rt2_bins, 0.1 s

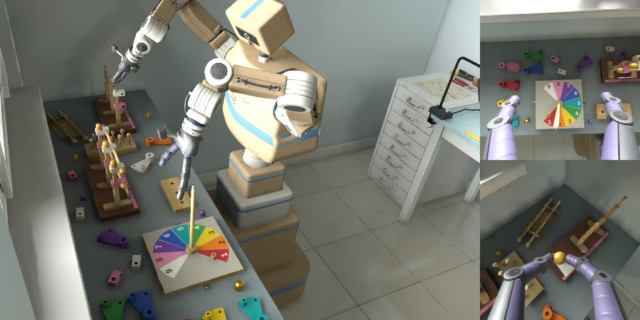R 479 -374 232, 39 -40 -83, -71 -70 0, 16, tips 0 -17 145, 0 16 146. L 498 378 313, 37 0 -93, 0 -100 0, 126, tips 0 75 146, 0 -74 147. Base. Camera 789 1264 1051, -40 -71 -58, -90 43 9

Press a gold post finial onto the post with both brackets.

0 128 128 126 129 128 128 254 128 129 128 128 127 128 128 128 128 128 128 128 0 128 128 128 128 128 128 128 128 128
